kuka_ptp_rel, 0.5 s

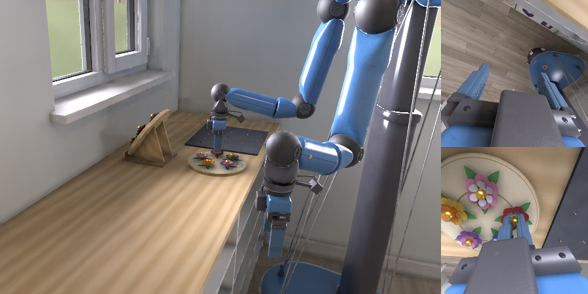R joints 0 4 98 0 -102 -2, 459 -217 45, 0 0 -100, 3 -100 0, 13. L joints 47 3 107 0 -111 -47, 329 487 92, 0 0 -100, 0 -100 0, 94. Torso joints 712. Base. Camera 478 1282 603, -2 -94 -35, -100 0 6

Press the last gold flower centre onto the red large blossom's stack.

R: PTP_REL {A1 0.02, A2 -0.03, A3 0.88, A4 -0.01, A5 -0.82, A6 -0.02}
R: GRIP(7.4)
L: PTP_REL {A1 0.08, A2 -0.07, A3 0.00, A4 0.03, A5 0.09, A6 -0.06}
